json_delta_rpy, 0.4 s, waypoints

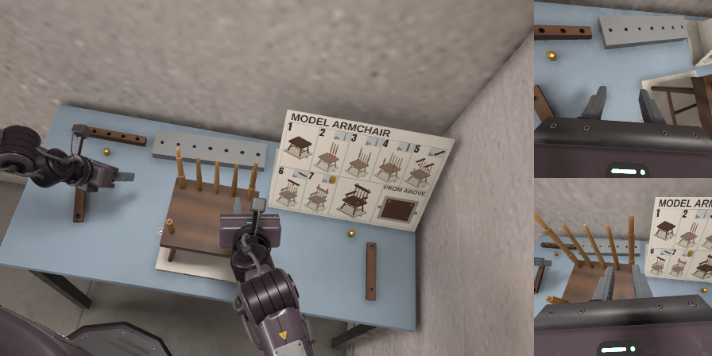R 504 -217 315, 73 35 -59, 43 -90 0, 26. L 514 116 143, 52 -30 -80, -4 -95 32, 49. Base. Camera 147 -315 1191, 44 9 -89, 39 -91 10

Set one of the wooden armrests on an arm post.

{"right": {"position": {"x": 0.2, "y": 0.0, "z": -0.1}}, "left": {"position": {"x": 12.6, "y": 56.3, "z": -27.6}, "rotation": {"roll": -2.2, "pitch": 12.5, "yaw": 22.1}}, "base": {"forward": 0.1, "left": 0.0, "turn_left": 0.0}}
